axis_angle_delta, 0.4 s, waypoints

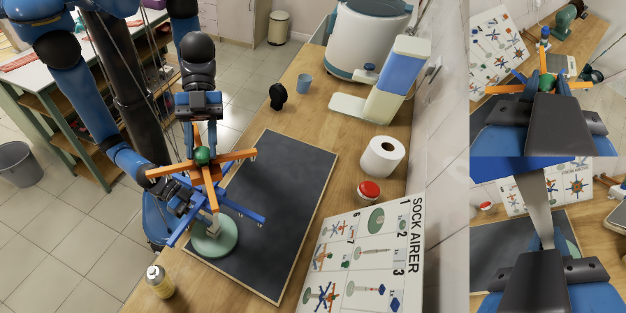R 641 -144 1143, 92 29 -27, 30 -95 0, 26. L 646 -144 1435, 65 -53 -54, -63 -77 -1, 35. Base. Camera 947 -328 1832, -48 44 -76, 68 73 0

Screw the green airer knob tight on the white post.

right position: 0.0 0.1 -0.1; rotation: 0.38 -0.91 0.17 0.9; gripper: 1.4
left position: -0.1 -0.2 -0.1; rotation: 0.00 0.00 -1.00 33.7; gripper: 2.9
base: 0.0 0.0 0.0
